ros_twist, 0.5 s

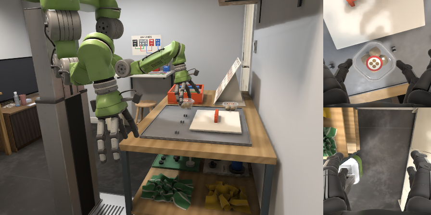R 417 -488 138, 18 1 -98, 3 -100 0, 126, tips 18 -74 147, 18 74 147, -18 74 147, -18 -74 147. L 513 116 114, 24 -7 -97, -30 -95 0, 126, tips 19 98 131, 18 -104 128, -18 -60 148, -18 49 146. Base. Camera 675 -1027 412, -24 93 -28, 97 24 -3

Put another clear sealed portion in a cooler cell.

right_twist: {linear: {x: 0.001, y: 0.001, z: 0.000}, angular: {x: 0.00, y: 0.00, z: 0.00}}
right_gripper: {position: 0.126}
right_thumb: {thumb_x: 0.000, thumb_y: 0.000, thumb_z: 0.000}
right_index: {index_x: 0.000, index_y: 0.000, index_z: 0.000}
right_middle: {middle_x: 0.000, middle_y: 0.000, middle_z: 0.000}
right_ring: {ring_x: 0.000, ring_y: 0.000, ring_z: 0.000}
left_twist: {linear: {x: 0.027, y: 0.242, z: 0.033}, angular: {x: 0.06, y: 0.15, z: -0.19}}
left_gripper: {position: 0.126}
left_thumb: {thumb_x: 0.000, thumb_y: 0.000, thumb_z: 0.000}
left_index: {index_x: 0.000, index_y: 0.000, index_z: 0.000}
left_middle: {middle_x: 0.000, middle_y: 0.000, middle_z: 0.000}
left_ring: {ring_x: 0.000, ring_y: 0.000, ring_z: 0.000}
cmd_vel: {linear: {x: 0.000, y: 0.000}, angular: {z: 0.000}}
